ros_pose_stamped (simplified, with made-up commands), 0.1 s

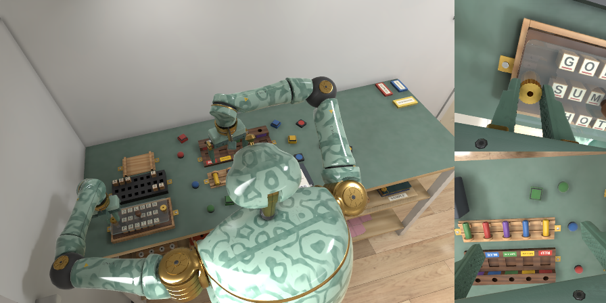R 411 -37 319, 0 0 -100, 0 100 0, 110. L 508 432 72, 0 0 -100, -17 -99 0, 23. Base. Camera -215 199 1140, 60 -22 -77, -42 -91 -6
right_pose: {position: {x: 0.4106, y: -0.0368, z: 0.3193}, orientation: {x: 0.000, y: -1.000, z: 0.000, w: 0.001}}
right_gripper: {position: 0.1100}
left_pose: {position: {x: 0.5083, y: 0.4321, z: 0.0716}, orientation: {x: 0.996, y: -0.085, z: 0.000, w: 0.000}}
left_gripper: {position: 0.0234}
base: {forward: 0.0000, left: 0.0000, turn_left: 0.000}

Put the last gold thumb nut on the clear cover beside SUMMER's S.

right_pose: {position: {x: 0.4103, y: -0.0370, z: 0.3194}, orientation: {x: 0.000, y: -1.000, z: 0.000, w: 0.000}}
left_pose: {position: {x: 0.5078, y: 0.4320, z: 0.0720}, orientation: {x: 0.954, y: -0.298, z: -0.001, w: -0.004}}
left_gripper: {position: 0.0148}
